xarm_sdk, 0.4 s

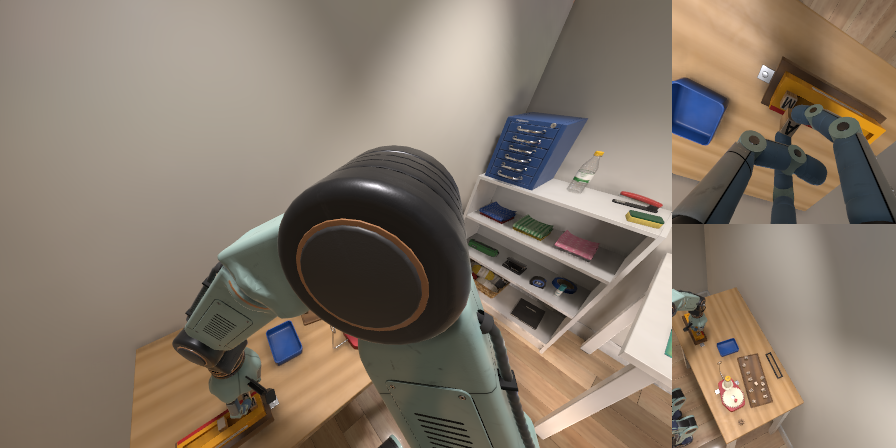R 320 215 112, 1 -2 -100, 4 100 -2, 27, tips 0 28 102, 16 8 149, -16 8 149. Base. Camera 47 161 707, 68 -46 -57, -56 -83 0
arm.set_servo_cartesian([319.9, 215.4, 111.7, -179.1, 0.4, 177.7])
arm.set_gripper_position(162)
arm.move_thumb(0.0, 28.4, 101.7)
arm.move_index(16.3, 7.8, 148.7)
arm.move_middle(-16.2, 8.2, 148.5)
base.move(0.0, 0.0, 0.0)

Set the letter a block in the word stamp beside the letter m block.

arm.set_servo_cartesian([312.7, 228.1, 104.3, -179.8, 0.1, 179.5])
arm.set_gripper_position(74)
arm.move_thumb(0.0, 28.3, 101.7)
arm.move_index(11.6, 6.7, 147.5)
arm.move_middle(-12.3, 7.7, 147.6)
